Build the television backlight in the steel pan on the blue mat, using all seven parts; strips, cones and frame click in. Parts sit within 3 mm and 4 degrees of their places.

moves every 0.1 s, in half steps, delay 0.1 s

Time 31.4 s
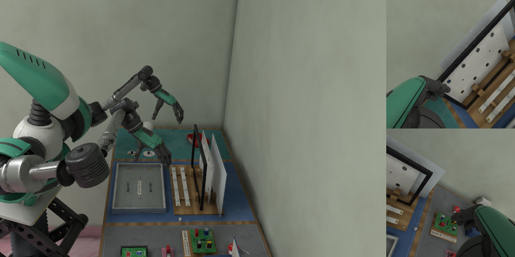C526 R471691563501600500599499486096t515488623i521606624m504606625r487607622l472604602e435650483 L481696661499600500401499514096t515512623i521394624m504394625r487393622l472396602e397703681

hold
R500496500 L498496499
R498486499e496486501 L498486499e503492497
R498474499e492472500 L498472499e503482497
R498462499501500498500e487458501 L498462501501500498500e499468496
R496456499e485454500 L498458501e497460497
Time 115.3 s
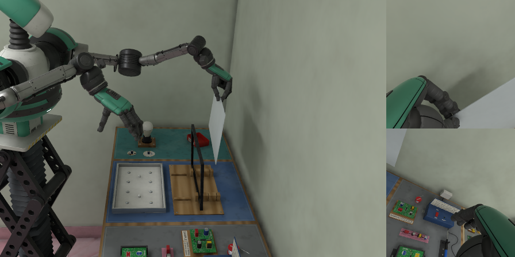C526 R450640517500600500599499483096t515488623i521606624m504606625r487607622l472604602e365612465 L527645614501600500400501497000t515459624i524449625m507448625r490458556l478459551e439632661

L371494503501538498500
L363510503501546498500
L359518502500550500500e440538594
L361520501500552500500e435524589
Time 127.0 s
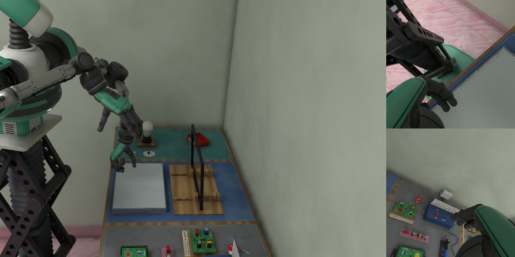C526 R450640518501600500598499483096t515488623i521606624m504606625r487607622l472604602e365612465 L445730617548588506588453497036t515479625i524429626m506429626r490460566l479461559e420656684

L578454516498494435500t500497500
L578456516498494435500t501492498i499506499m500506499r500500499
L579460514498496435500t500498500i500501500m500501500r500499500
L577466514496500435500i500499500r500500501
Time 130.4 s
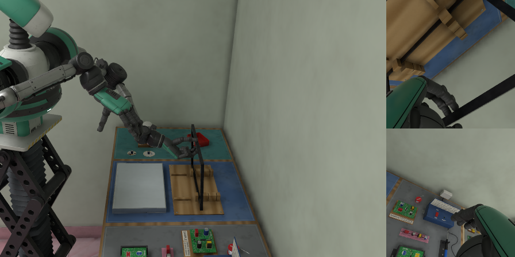C526 R450640518501600500598499483096t515488623i521606624m504606625r487607622l472604602e365612465 L512705625594465498465407507017t515469625i524437626m506437626r490460566l479461559e418657685

Lt500495500i500506500m500506500
Lt500494500i500506500m500506500
Lt500499499i500506499m500501499
Lt500494498i499503499m500503498r500500499
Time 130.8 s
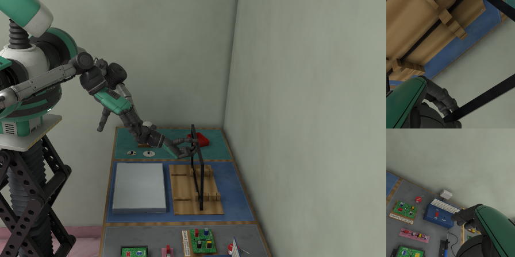C526 R450640518501600500598499483096t515488623i521606624m504606625r487607622l472604602e365612465 L512705625594465498465407507006t515464625i524444626m506443626r490460566l479461559e418657685

L500500500t501486495i498506497m500506497r500500497l500500498
Lt502479492i498509496m500509496
Lt503478492i498509496m500508496r500500497l501500497
Lr500500497
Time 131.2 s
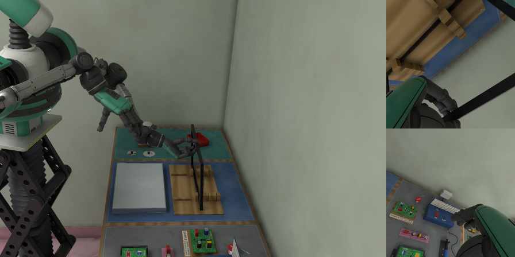C526 R450640518501600500598499483096t515488623i521606624m504606625r487607622l472604602e365612465 L512705625593464498465407507001t515462624i524446625m507446624r490460563l479461557e418657685

Lt503480492r500500497l501499498
Lm499506497r500500497l500500498
Lr500500497l500500498
hold
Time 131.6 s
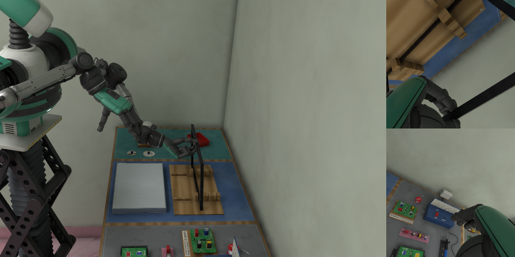C526 R450640518501600500598499483096t515488623i521606624m504606625r487607622l472604602e365612465 L512705625593464498464407507000t515461624i523446625m507446624r490460560l479460554e418657685

Rt500505501i500495501m500495500r500495500l500497502 L498498499r500499497l500499498
L498490499
Rt500505501i500495501m500495500r500495500l500497502 L498474499
Rt500506500i500495500m500495500r500495500l500496502 L500456500t503483493i498510496r499499499l500499499
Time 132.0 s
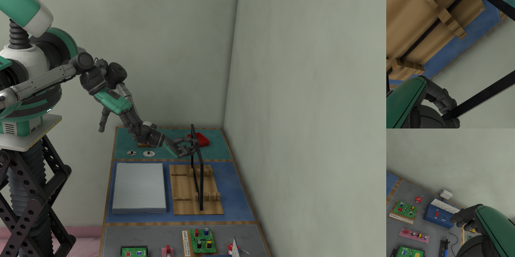C526 R450640518500600500598500483092t515493624i521600625m504601625r488601622l472601604e365612465 L512704625594465498466406507000t515458623i524443626m507444625r490459557l479460552e418656686

Rt500506500i500495500m500495500r500495500 L498438499500498500500t502487495i497514495m499511495
Rt500505500i500496500m500495500r500495500l500497501 L489442501498494506500
Rt500505500i500496500m500495500r500495500 L484450504496486514500t503485494i498511496m499508497r500498499e507472512
Rt500506500i500495500m500495500r500495500 L478466507493476525500
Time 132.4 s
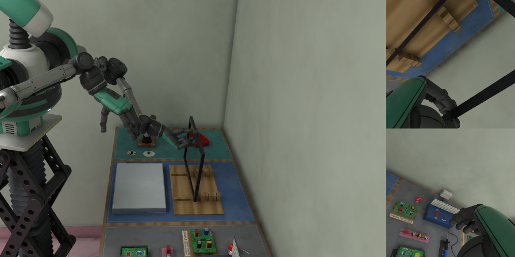C526 R450640518501600500598499483080t515500624i521595626m504596625r488596622l472597606e365612465 L511693626595467501467406506000t515460624i522447625m507447624r490459557l478459551e418653689

Rt500505500i500496500m500495500r500495500l500496502 L471480509493468535500t503483493i499508497m499506497
Rt500505500i500496500m500495500r500495500l501491503 L463488509491460543500
Rt500505500i500496500m500495500r500495500l501487503 L458492510490456545500
Rt500505500i500496500m500495500r500495500 L458496512490454547500
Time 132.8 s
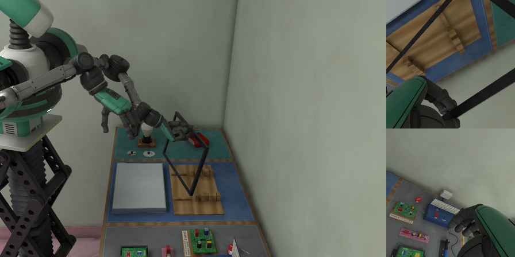C526 R450640518500600500598499483068t515506624i521589626m504589625r488589622l472590608e365612465 L504690629596494526492401506000t515460624i523447625m506447624r490457556l478459551e421649688

Rt500505500i500496500m500495500r500495500l500494500 L458498512486454544500
Rt500504500i500495500m500495500r500495500l500495500 L458502512483452541500
Rt500504500i500495500m500495500r500495500l500495500 L458510512479450534500
Rt500504500i500495500m500495500r500495500l500495500 L456518511473446526500
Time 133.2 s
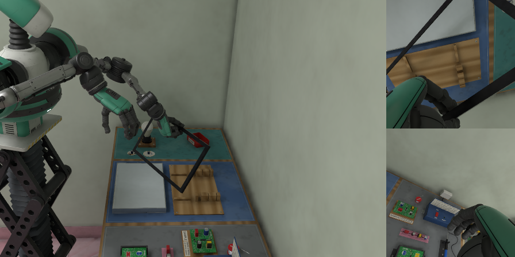C526 R450640518501600500598499483054t515512624i521582625m504582625r488582622l473579609e365612465 L494691634577529558520404521000t515460624i523447625m506447624r490457556l478459551e426649681

Rt500504500i500495500m500495500r500495500l500495500 L454522511470444521500
Rt500504500i500495500m500495500r500495500l500495500 L453524513469444517500
Rt500504500i500495500m500495500r500495500l500495500 L453524513469444515500
Rt500504500i500495500m500495500r500495500l500495500 L455526513469444515500
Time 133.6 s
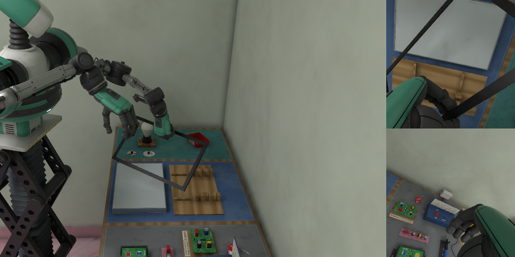C526 R450640518501600500598499483045t515517624i521577626m504576625r488576622l473574609e365612465 L484696636548549572519413546000t515460624i523447625m506447624r490457556l478459551e425652681

Rt500504500i500495500m500495500r500495500l500495500 L455526515469444515500
Rt500504500i500495500m500495500r500495500l500495500 L455526515469446515500
Rt500504500i500494500m500495500r500495500l500495500 L455526513470446511500e469506533
Rt500504500i500494500m500495500r500495500l500495500 L454528509471444507500
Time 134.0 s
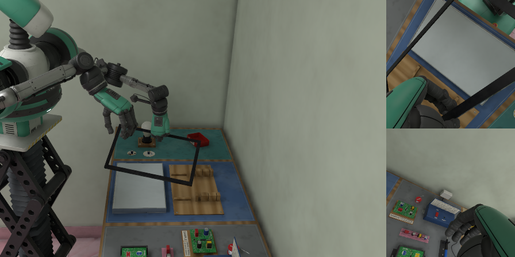C526 R450640518501600500598499483033t515521624i521570626m504570625r488570622l472567609e365612465 L473703639512569571504428569000t515460624i523447625m506447624r490457556l478459551e420655685

Rt500504500i500494500m500495500r500495500l500495500 L451532499475442502500
Rt500505500i500494500m500495500r500495500l500495500 L447534488480440497500m500505498
Rt500505500i500494500m500495500r500495500l500495500 L445536481483438494500
Rt500505500i500494500m500495500r500495500l500495500 L445538480484438492500
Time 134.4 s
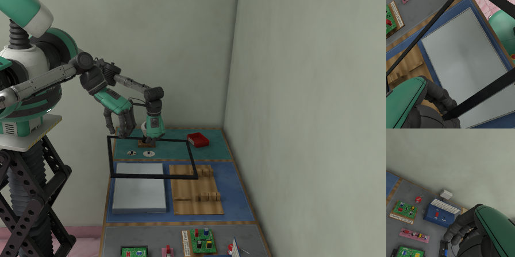C526 R450640518501600500598499483021t515527624i521562626m504563625r488563622l472560609e365612465 L461710638484581557472441576000t515460624i523447625m506447624r490457556l478459551e412657692

Rt500505500i500494500m500495500r500495500l500495500 L443540479486438490500
Rt500505500i500494500m500495500r500495500l500495500 L443540479486438490500
Rt499505500i500494500m500495500r500495500 L444540477486438490500
Rt499505500i500494500m500495500r500495500 L446540478488438491500
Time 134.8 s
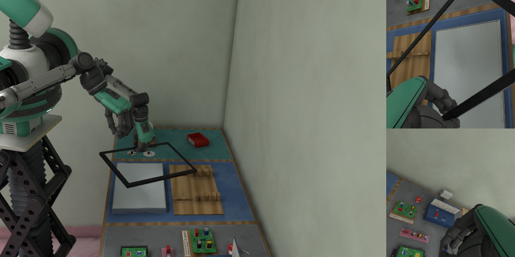C526 R450640518501600500598499483006t515534624i521554626m504556626r488556622l472554609e365612465 L447721632467588533433453557000t515460624i523447625m507446624r490457556l478459551e399659700

Rt500505500m500495500r500495500 L452538477492442490500
Rt500506500m500496500 L459534475496446491500
Rt500506500 L468532473502452492500
Rt500502500 L475532471508456494500
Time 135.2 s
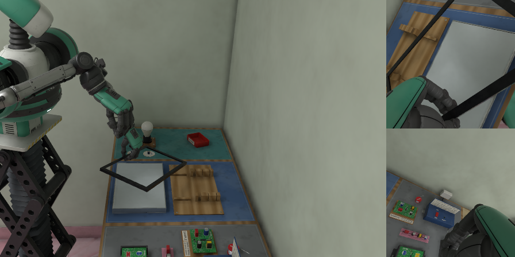C526 R450640518501600500598499483000t515539625i521550625m504551626r488551622l472553609e365612465 L438728626463592516413460528000t515460624i523447625m507446624r490457556l478459551e393663700

Rt501505498i500499499m500499499 L478532472511458497500
L480530472511458497500
L480530472509460496500
Rt501506499m500499500 L482528475509462496500
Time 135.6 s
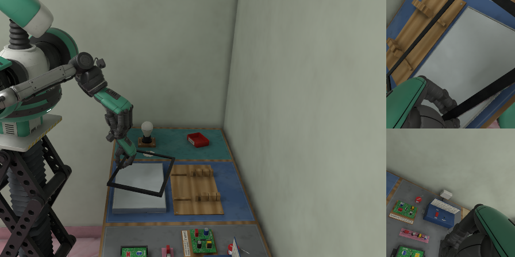C526 R450640518501600500598499483000t514539624i521548625m504550625r488551622l472553609e365612465 L433735620462592511408462497000t515460624i523447625m507446624r490457556l478459551e391674692

L485522479509470496500
L489514485507478498500
Rt501504499m499500500 L494508492504488499500
Rt501503498i500501500
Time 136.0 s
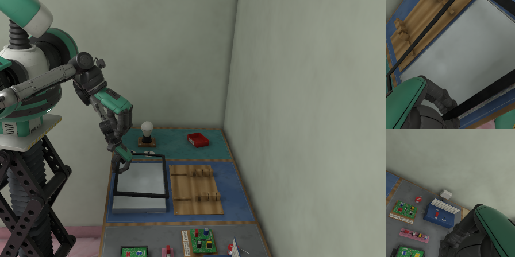C526 R450640518501600500598499483000t514539625i521549625m504549625r488551622l472553609e365612465 L431738617461592509409464480000t515460624i523447625m507446624r490457556l478459551e390678686

L500500500501500498500
Rt501504498m501500500
Rt501506499
L501504498
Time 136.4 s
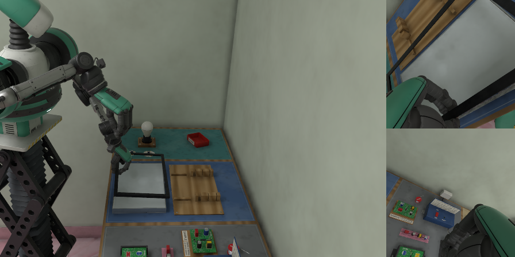C526 R450640518501600500598499483000t514539624i521548625m504549625r488551622l472553609e365612465 L431738617462592509409465479000t515460624i523447625m507446624r490457556l478459551e390679685

L501512498499502502500
Rt501504498 L502520499497502503500
Ri501501500 L502522499497502503500
L502524499
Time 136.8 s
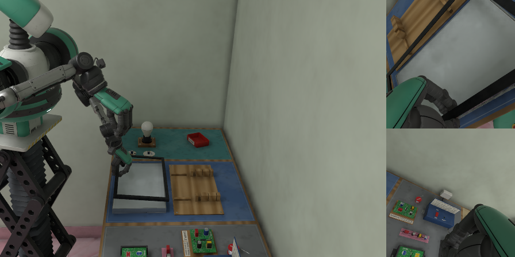C526 R450640518501600500598499483000t514539624i521549625m504550625r488551622l472553609e365612465 L431742616460591508410462480000t515460624i523447625m507446624r490457556l478459551e390680685

Rt501505499 L501522498
Ri500501500 L499516498
L498508493
L498504491500500500500
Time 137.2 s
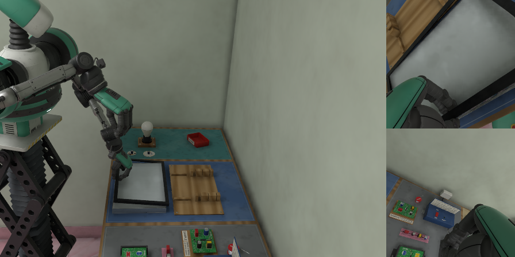C526 R450640518501600500598499483000t514539624i521548625m504550625r488551622l472553609e365612465 L431746616460591508410462480000t515460624i523447625m507446624r490457556l478459551e390680684

Rt500504499 L498506491502500501500
L497508495506500502500
L497510497508500502500
Ri500502500 L498508499
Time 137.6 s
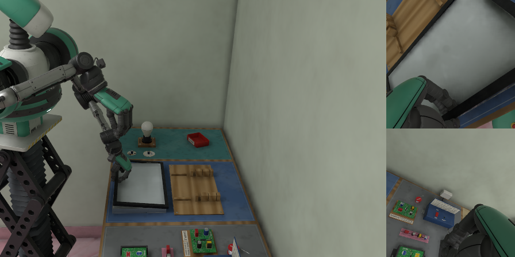C526 R450640518501600500598499483000t514539625i521548625m504550625r488551622l472553609e365612465 L430747614459591511410462479000t515460624i523447625m507446624r490457556l478459551e390682682

Rt501503499 L498504501502502499500
L496500501
Rt501504498 L498500501500500500500
hold
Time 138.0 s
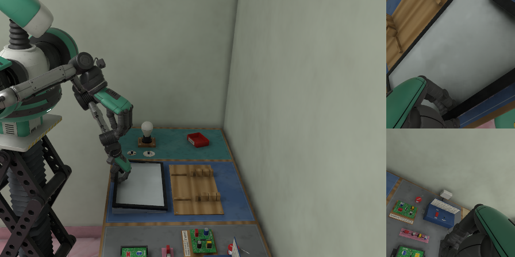C526 R450640518501600500598499483000t514539624i521549625m504550625r488551622l472553609e365612465 L430748615459590513410462479000t515460624i523447625m507446624r490457556l478459551e390682681

hold
hold
L498498501501500488500t501491497i499504498m499503499
L495498503504500478500t500499500i500501500m500501500e493494513
L491498504504500468500t500501500i500499500m500499500
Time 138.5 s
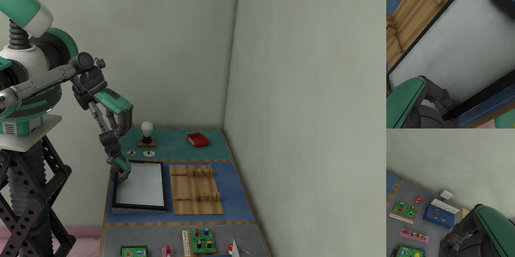C526 R450640518501600500598499483000t514539624i521548625m504550625r488551622l472553609e365612465 L430748615464592513408467479000t515460624i523446625m506446625r490457556l478459551e389682682

L491498502504500462500t500501500i500499500m500498500
L489502501505500458500t501501499i500498499m500498499
L488504499505500458500t500502500i500498500m500497500
L488506499507500458500t500509500i500491500m500490500r500501504l500501502
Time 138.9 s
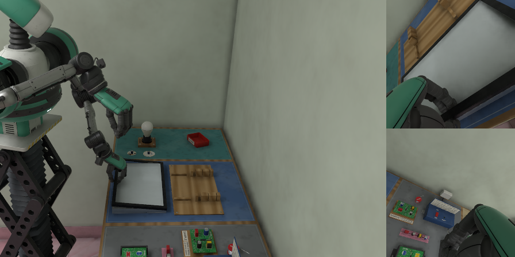C526 R450640518501600500598499483000t514539624i521548625m504550625r488551622l472553609e365612465 L429748615491598515403494478004t515463624i524443625m506443625r490457556l478459551e384682684

L490508499506500460500t500510501i500488500m500487500l501502505
L492508500505500464500i500487500m500491500r500502506
L494508498503500472500t500504500i500490500m500498500r500501505
L500504500502500484500t500502500i500499500r500499503l500500502
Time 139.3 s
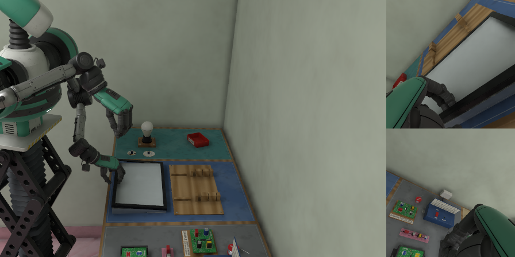C526 R450640518501600500598499483000t514539624i521548625m504550625r488551622l472553609e365612465 L428749615515597518404519479025t515472624i524432625m507431625r490459561l479461555e381683683

L504502501i500503500r500500502
L508500500i500504500m500501500r500500502l500500502
L508500500r500501502
Ri501502500 Li500501501l500500502
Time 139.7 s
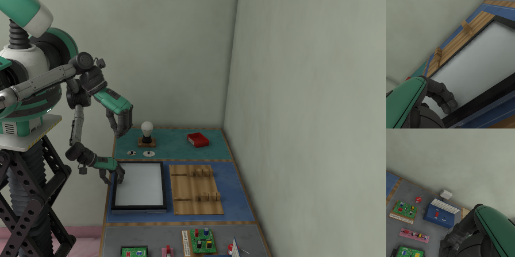C526 R450640518501600500598499483000t514539624i521548625m504550625r488551622l472553609e365612465 L429750615522596518406526479027t515474624i524432625m507432625r490459564l478461558e380684682

Rt500504499i501502500 Li500501501
hold
Ri500502500
R501502502i500502500 L499500502t500497500i500503500m500502500
R501510513501502502500i500502500 L499494502t500495500i500506500m500504500
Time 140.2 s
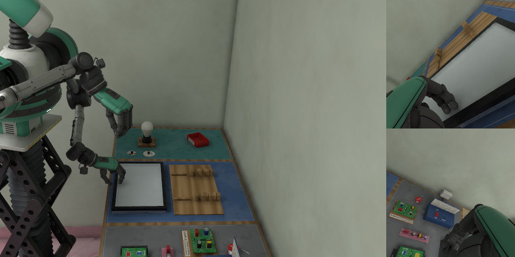C526 R450640518501600500598499483000t514539624i521548625m504550625r488551622l472553609e365612465 L430750615523596518406526479026t515474624i524433626m507433625r490459566l478461560e380684682

R501524527502506507500 L501488502t500495500m500504500e508494508
R504544549503512513500 L506478510498502501500t500496500i500506500m500504500
R507564570504518518500e571488527 L512472524497504503500t500496500i500506500m500504500
R509578585507522520500 L524476550494506509500t500496500i500506500m500504500
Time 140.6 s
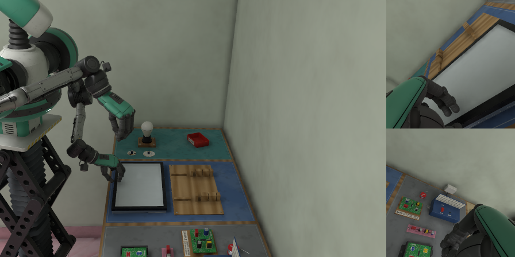C526 R450647525494600502597506477000t514539624i521548625m504550625r488551622l472553609e371612466 L430746616522596517405525479014t515468624i524441626m507438625r490459566l478461560e381683684

R507586591507522520500 L535482571491508512500t500496500i500506499m500504500
R501594585504514516500 L542484585488508513500t500495500i500506499m500504500
R490598570502504507500 L544486592488510515500t500495500i500504500m500505500
R475606547503490497500t501504499 L546486595488510515500t500495500m500505500
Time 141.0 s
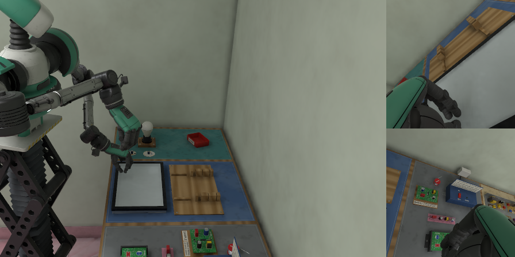C526 R451666543482598507592520465000t514539624i521548625m504550625r488551622l472553609e389612475 L438743632513599510403515484002t515463625i524448625m507443625r490459566l478461560e384670698

R464614528499478487500 L544486592488510515500t500495500m500505500
R457620514497468479500e481548485 L542488585490510514500t500496499i499503499m500501499
R454622509498464475500e474552483 L541492581491508510500t502483493i498509496m499507496r500500498l501500498
R456620509498462475500e473554485 L533498571494504507500t504470485i496515493m498513493r500500497
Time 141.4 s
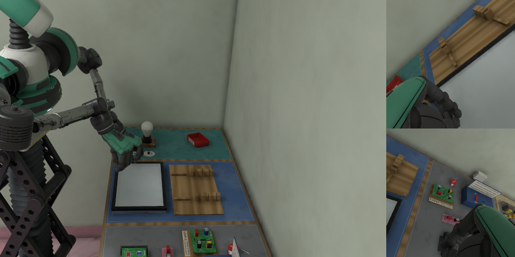C526 R444693549493600503599507485000t514539624i521548625m504550625r488551622l472553609e390624475 L448741652502600501400502491000t515457624i524450625m506448624r490459565l478461559e387645712

R460618512498464477500e481558493 L525508556497502503500t503478490i497511495m499510495r500500497l501499497
R476578512498476483500e492540500 L517502531t502489496i497506498m502504499r500500497
R493542511498488493500e503524505 L507502514t500507503i498498501m502495503r500500497l501500498
R504524509499494498500e510516511 Lt498510503i499499501m501494503r500500497l500500498
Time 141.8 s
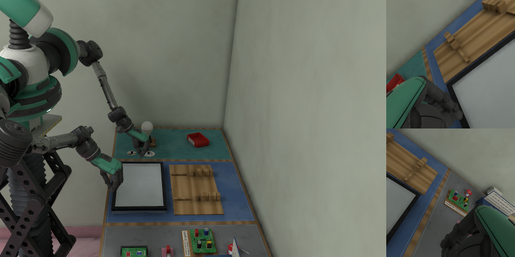C526 R439711552504600501600496502000t514539624i521548625m504550625r488551622l472553609e388632474 L452742660500600500400500492000t517445620i525451625m505454622r490459562l479460556e387641713

R505522512501496498500e513510512 L501502502r500500497l500500498
R505522512501496498500e526490517 L501502502t497509502i500501500r500499498
R507522514501496498500e544468528 L501500504t497509502i501500500r500499500
R503522536504492499500e587420570 L501500504t496509502m500494504
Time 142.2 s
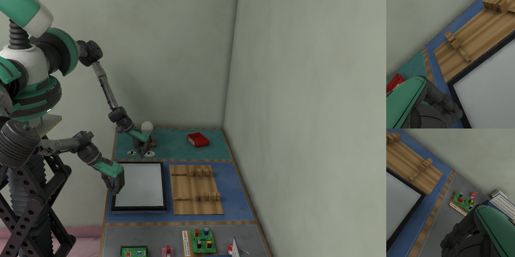C526 R440716555505600502600495506000t514539624i521548625m504550625r488551622l472553609e394631478 L452742661500600500400500492000t516447619i526451626m505454621r490459559l479460554e387641713

R507522522500494500500e613366623 L503502505t496509502l500500501
R536536512494500498500e586420607 Lt496509502i501498501
R563556535495502503500e542532561 Lt496508501m500493503r500500501
R566570565498500508500e523602539 Lt495508502i502497501
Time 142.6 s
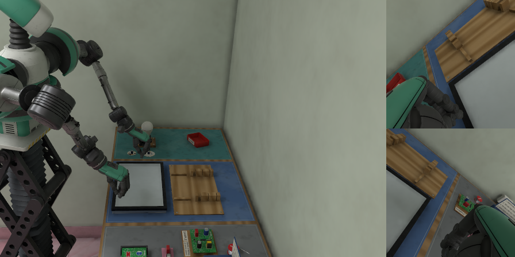C526 R447725562505600501600495508000t514539624i521548625m504550625r488551622l472553609e412620497 L452743662500600500400500492000t516449618i526452625m505455622r490459560l479460555e387641713

R563570566498500508500e517600544 Lt495508502m499493504
R552564553501500504500
R535558538501500502500 Lt494508501i502496501
R519544523
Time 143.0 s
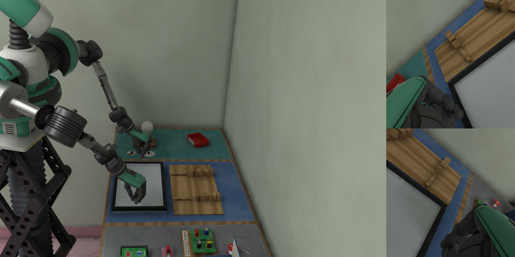C526 R458737572500600500600500509000t514539624i521548625m504550625r488551622l472553609e415634505 L452743661500600500400500492000t516449618i526451625m505455622r490459560l479460555e387641713

R506528510
R500514500 Lt494508502m499492504
Li502496501
hold
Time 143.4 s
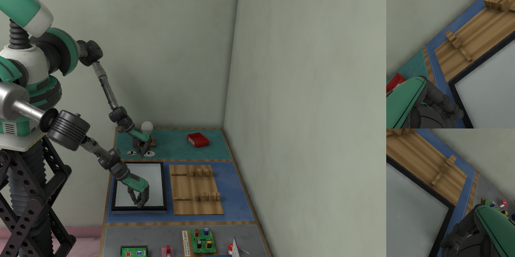C526 R460742574500600500600500509000t514539624i521548625m504550625r488551622l472553609e416639510 L452743662500600500400500492000t515450617i526452625m504455622r490459560l479460555e387641713

hold
R507508504 L496512501499500502500
R514514508498500501500 L492526500t494516503i503494501m499493505r500501506l500501505
R511518507 L492528498
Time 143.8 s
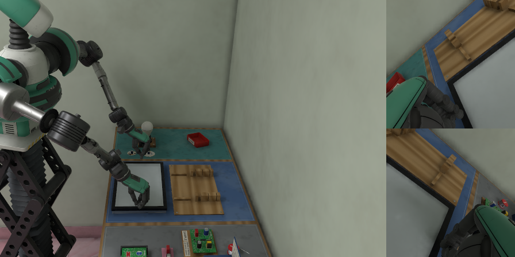C526 R461744574500600500600500508000t514539624i521548625m504550625r488551622l472553609e416640511 L451745662500600500400500492000t515452617i527451625m504453623r491459562l479460556e387643713

R503518503 L496520499t494515503
R499516498 L498516499t499507502i501496501m501499501
R498512499 L500514500t501503502i500497501m501501500
R500512500 L500512500t503505502i499498501m501501499
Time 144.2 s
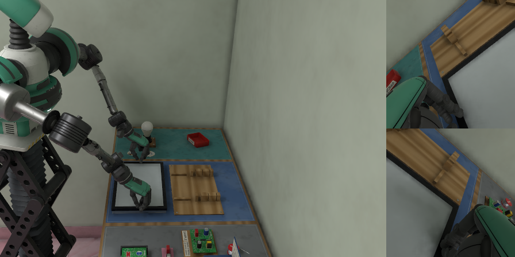C526 R462747575500600499600500509000t514539624i521548625m504550625r488551622l472553609e416643513 L451749661500600500400500492004t510468621i527450626m504448627r491460566l478461560e386646712

R500514500t501510497i500498499m500498499 L499512502t504489497i498505498m500508495r500500498l501500499
Rt503524489i499491495m500494497 Lt505473490i495512495m499515491r500500497l501500497
Rt506536478i498483490m500490494 L497514503t506465483i494517491m499517488
Rt506536477i498484490 Lt504477489i494512494m498512492r500500497l501500497
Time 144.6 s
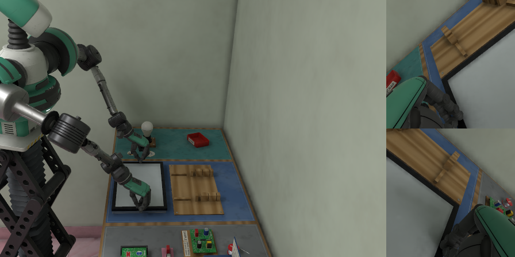C526 R461748575500600500600500509000t513542623i522547624m504549625r488551622l472553609e416643513 L452749661501600499400501492000t515458619i525455624m507454623r491460564l479461558e386646711

Rt507533479i499485490 Lt502484493i498508496m497508495r499500497l501500497
Rt505522487i500490494m503493496 Lt502492496i502505498m497504497r499500497
R497512495t504513492i502496498m503494497 L497514503t500500499i502500500m497500500r500500497l500500498
R497516495t504506496i505500501m502496498e493516496 L497516497t499509502i501494502m498497502r500499497l500500498
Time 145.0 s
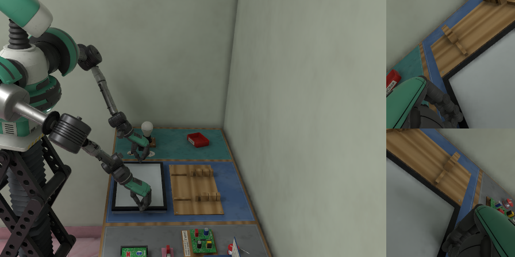C526 R462748575500600500600500509000t510547620i519545622m503551625r488551622l472553609e416643513 L452749662501600499400501492000t514458619i524456623m504453623r490460560l479461554e386646712

Rt503498500i505505504m500498500 L496516499i502493503m500496503l500500498
R496514501t500493502i503509505m500500501 Lt500507502i502493503m500497502l500499499
Lm500499500r500499500
L496516501t502488496i501500501m500507496r500499502l500499501
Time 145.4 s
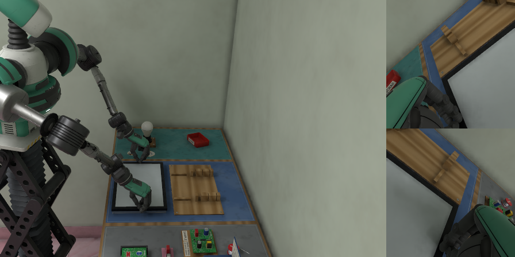C526 R462748574501600500600500508000t511543621i522543623m503551626r488551622l472553609e415644512 L452749661501600500400501492000t513466621i523456624m504450626r490459558l479460553e386646711

R498514501t501497501 L496514501t503480492i499503498m500511493r500500501
R498506501t500490501i504516505m499506500r499507501l499507501 L496506499t502491497i502496501m501500498r500500502l500500502
R496492501t500477502i505530506m498519501r499520501l498516502 L494494498t501514503i503479505m502482503r500501505l500500503
R496470501t501470501i505535505m500523500r500523500l500524500 L494470500t500528504i503468504m502469503r500500504l500501503
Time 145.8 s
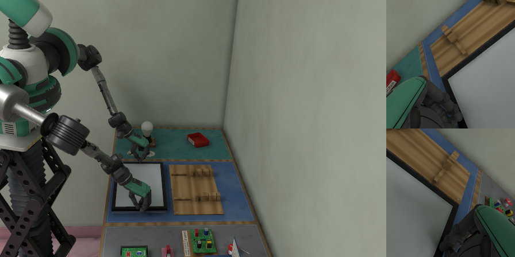C526 R461748574500600500600500509000t510536621i522546624m503555626r487555622l471557610e415644512 L451749662500600500400500492000t514459619i524454624m504452623r490459560l478460554e386646711

R495448495t501478501i502530501m501517499r501515499 L493446504t500527504i500468502m502472502r500499503l500500503
R485432486t502490500i500517498m502512499r501511499l501511499 L483432508t500515501i499482498r500500502
R475428477i498508497m501506499l501506499 L470426513t500505501i498494499l500500502
R464426470t501501501i497502498 L460424518
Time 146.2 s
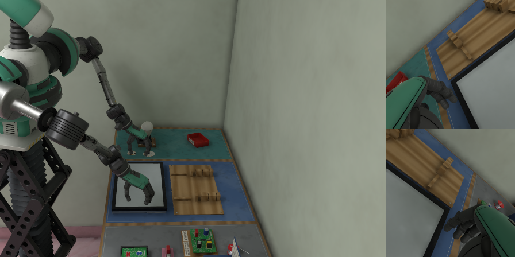C526 R459736573500600500600500509053t512511623i526581628m504578626r488577622l472580610e415637507 L449738663500600500400500491051t514486623i525420626m506421626r490459565l478460558e386637714

R459426467t501501501i497499499 L453424523t500500501i499501500r500501501
R461428467 L453428523l501501501e486390498
R464434470t501501500 L458436520t501498501i499501499
R471450476t501501500i499499499 L469452517
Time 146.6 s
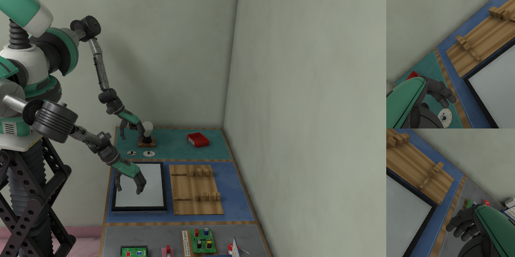C526 R451721566500600500600500509053t513512624i522581626m504580625r488580622l472582609e411626496 L439722668500600500400500491052t514487624i524420626m506420626r490460566l479461559e385613716

R481468485 L479468511501502502500
R491484494 L492484506
Rt501501501i499499500
hold
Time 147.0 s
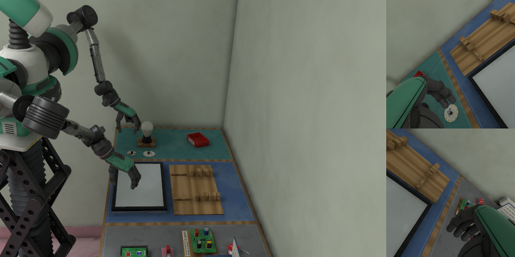C526 R447714563500600500600500509052t514513624i521580625m504580625r488580622l472582609e408621491 L435716670499600500400499492050t515485625i523421626m506420626r490460566l479461560e382602714

hold
R500500500
hold
hold
hold
